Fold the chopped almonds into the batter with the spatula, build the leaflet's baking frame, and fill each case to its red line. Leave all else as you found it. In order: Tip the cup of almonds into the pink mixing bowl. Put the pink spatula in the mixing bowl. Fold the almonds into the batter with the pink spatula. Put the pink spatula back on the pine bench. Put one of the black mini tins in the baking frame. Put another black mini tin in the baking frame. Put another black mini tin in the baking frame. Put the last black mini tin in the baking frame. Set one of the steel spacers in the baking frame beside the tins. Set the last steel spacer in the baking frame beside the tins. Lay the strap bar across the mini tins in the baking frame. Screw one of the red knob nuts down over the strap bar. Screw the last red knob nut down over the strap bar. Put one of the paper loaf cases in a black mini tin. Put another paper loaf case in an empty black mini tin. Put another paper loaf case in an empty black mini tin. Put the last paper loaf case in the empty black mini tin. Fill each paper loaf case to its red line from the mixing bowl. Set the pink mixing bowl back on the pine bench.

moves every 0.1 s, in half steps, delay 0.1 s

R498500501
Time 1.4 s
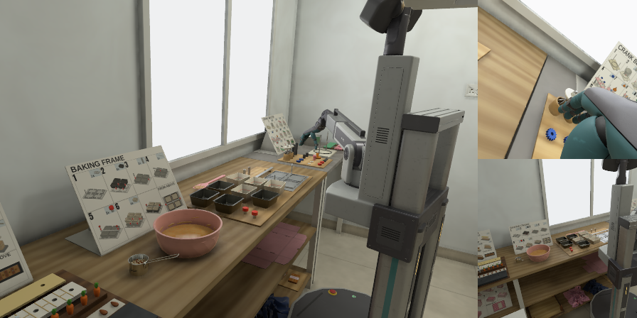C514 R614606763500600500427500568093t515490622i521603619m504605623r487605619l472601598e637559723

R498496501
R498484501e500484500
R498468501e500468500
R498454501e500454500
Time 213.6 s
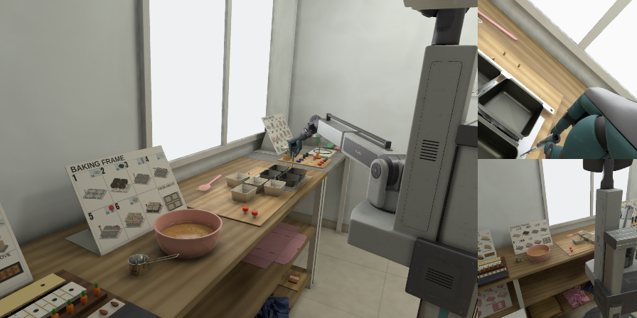C514 R583611713499600501412499548000t515537622i516560622m507533570r492529564l483531557e614563679

R498504501499500498500
hold
hold
hold
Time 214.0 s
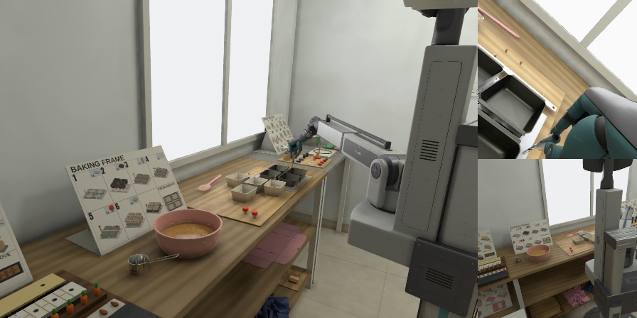C514 R583612713500600500412500547000t515537622i516560622m507533570r492529564l483531557e614564679

hold
R497498499
hold
R497500499t502509497i500494499
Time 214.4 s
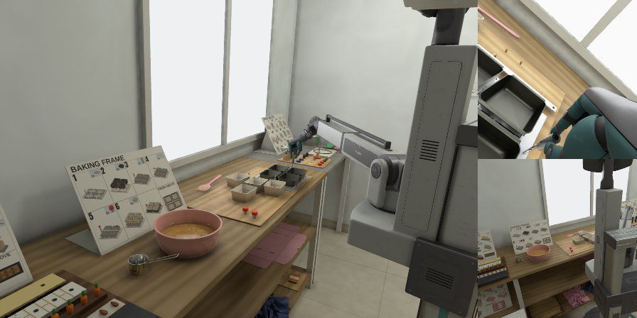C514 R583612713500600500412500547000t515537622i516560622m507533570r492529564l483531557e614564679

hold
hold
hold
R496502502
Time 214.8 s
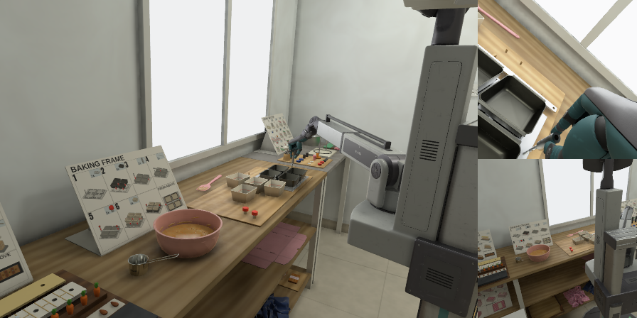C514 R583612713500600500412500547000t516537622i516560622m507533570r492529564l483531557e614564679

R495506502497500499500
R495508502
R498508501
R500510500
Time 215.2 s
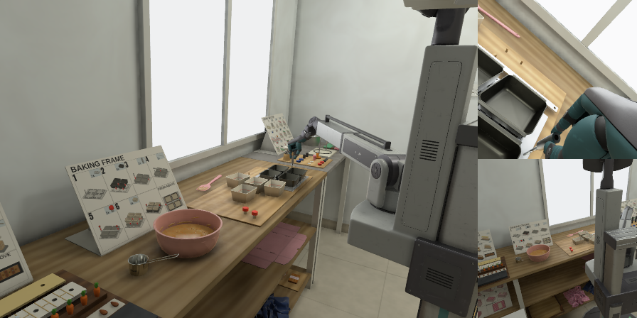C514 R583613713500600499412501547000t516537622i516560622m507533570r492529564l483531557e613565680

R498510501
hold
hold
hold
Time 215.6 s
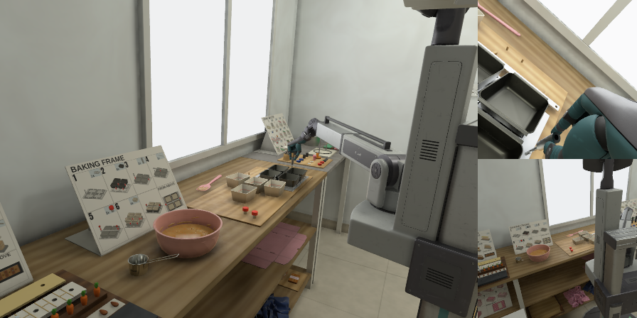C514 R582615714500600499412501548000t516537622i516560622m507533570r492529564l483531557e613566680

R499520498
R499540498
R500552500
R498552501
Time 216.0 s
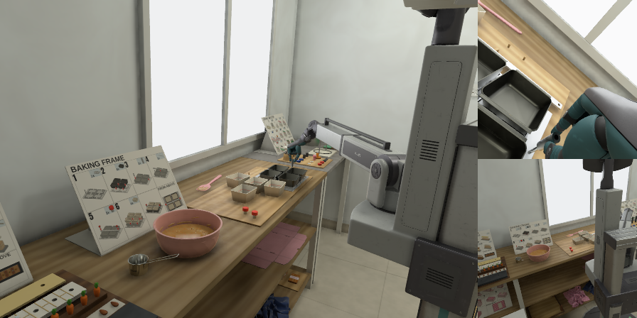C514 R583619713500600499412501547000t516537622i516560622m507533570r492529564l483531557e613570680

R498542501
R500528500
R500512500
hold
